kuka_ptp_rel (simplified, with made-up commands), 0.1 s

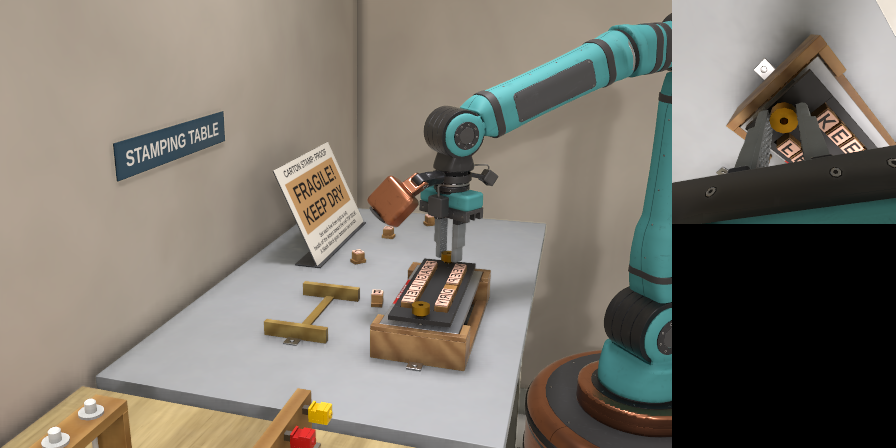R joints -22 -8 117 0 70 -20, 525 186 91, 0 0 -100, -66 75 0, 26. Camera 715 1428 527, 1 -96 -29, -100 -1 -1

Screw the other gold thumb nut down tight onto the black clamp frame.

PTP_REL {A1 -0.04, A2 0.00, A3 -0.06, A4 -0.20, A5 0.09, A6 12.03}
GRIP(17.6)
